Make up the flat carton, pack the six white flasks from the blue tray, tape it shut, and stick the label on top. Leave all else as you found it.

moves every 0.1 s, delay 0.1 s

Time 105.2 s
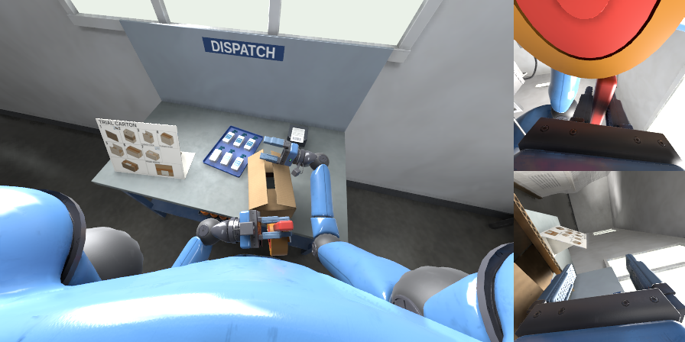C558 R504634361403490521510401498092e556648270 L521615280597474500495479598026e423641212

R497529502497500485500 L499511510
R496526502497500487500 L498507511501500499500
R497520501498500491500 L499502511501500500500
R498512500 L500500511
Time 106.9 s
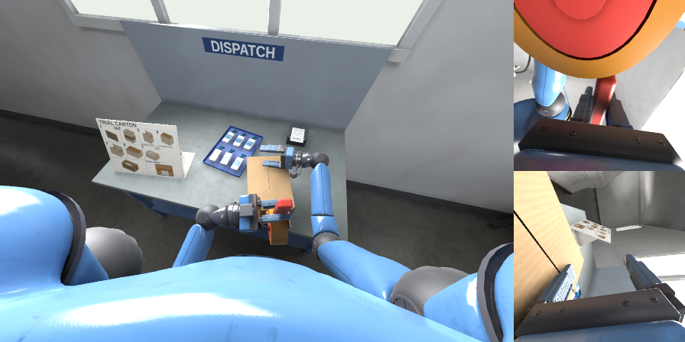C558 R503647362403513521487401501092e555648271 L520608289597474501495486599026e431646219

L499490511500499500500
L500492512500499499500
L500494513500499499500
L499495514498500500500
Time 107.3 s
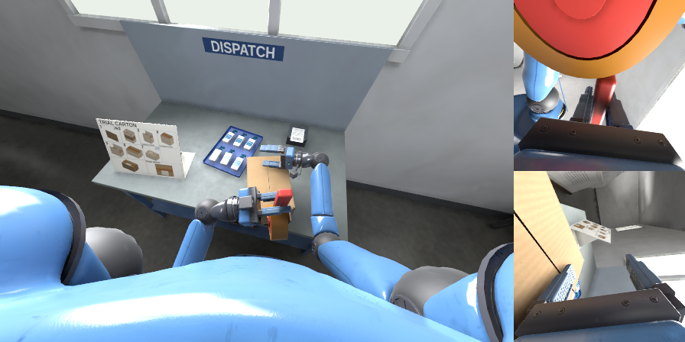C557 R503647362403513521487401502092e555648271 L520605293596473502495490599026e434648223

L499495516497500500500
L499496525496499500500
L499498534495499500500
L498500540495499500500
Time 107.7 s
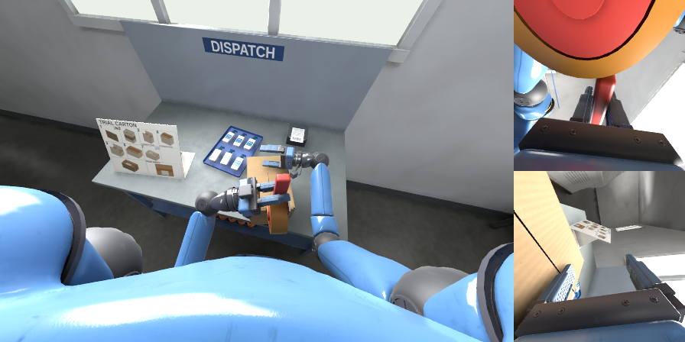C557 R503647362403513521487401501093e555648271 L520603302596473505495501600027e438650229

L498501542494499500500
L498501542495499500500
L498501541496499500500
L498501540496499499500
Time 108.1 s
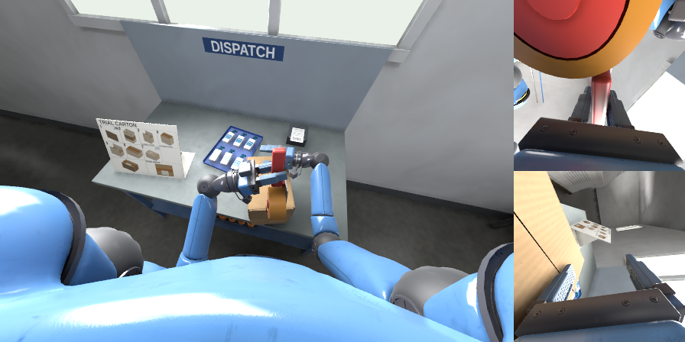C557 R503647362403513521487401502093e555648271 L519602318596474509495516599029e444653242

L499503539494500500500
L499503537494500500500
R500502501 L498503535495499500500
R500497501 L498503535496499500500
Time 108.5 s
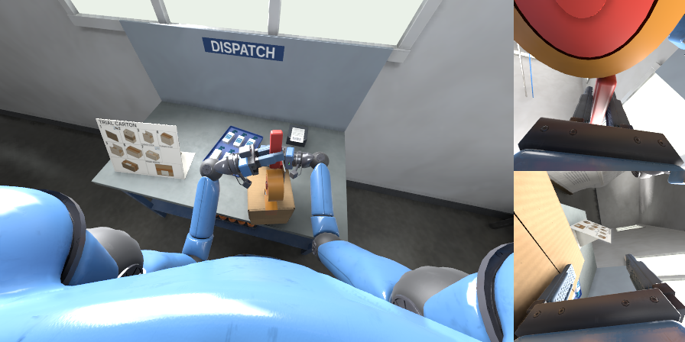C558 R503647362403513521487401502092e555648271 L518602334596474511496525597026e447653256

R506493501 L498503534496500500500
R534492503 L499504529495500500500
R558496503 L499504525496499500500
R546505502 L500504523497499500500
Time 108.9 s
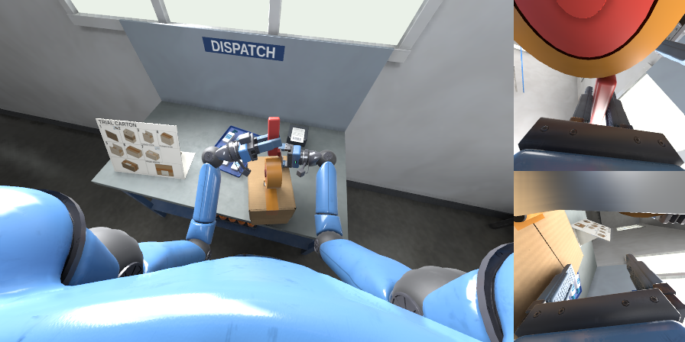C558 R514645362403514521486401502093e558648271 L517602346596474513496532595026e449652267

R520512501 L500504522497500500500
R503509501 L499504523497500500500
R499505501499500499500 L497505525496499500500
L497507529494499500500
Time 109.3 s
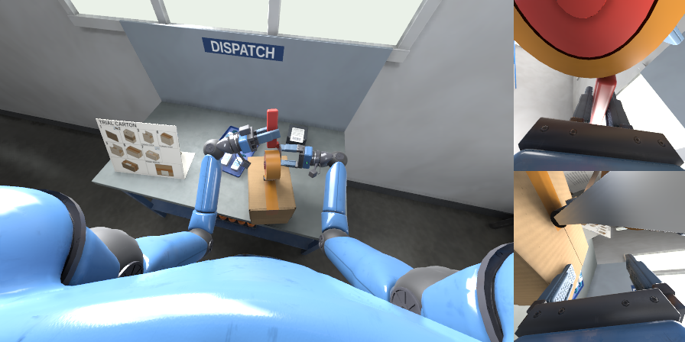C557 R522647363403513521487401502092e561647274 L517603357596475515496537593026e450650275

L499509533492500500500
L500511535491500500500
L499512535491499500500
L498512534492499500500
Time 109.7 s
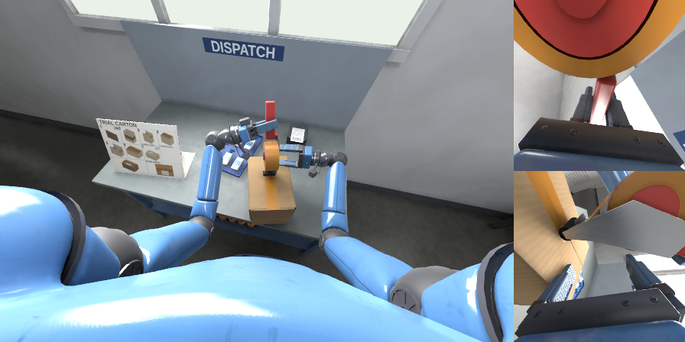C557 R522647363403514521487401502092e561647274 L516606370595476518496551586026e450647284

L498511534493500500500
L498511535493500500500
L499511535493499500500
L499511533493499501500
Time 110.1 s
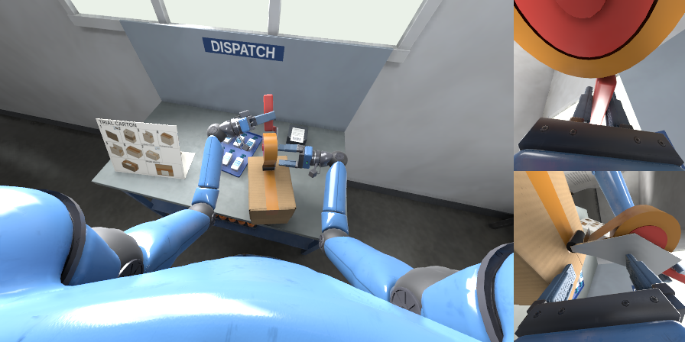C557 R522647363403514521487401502092e561646274 L515610385595479521497563578026e451643294

L499511532494500501500
L498511531495500500500
L498511531495499500500
L499511531495499500500
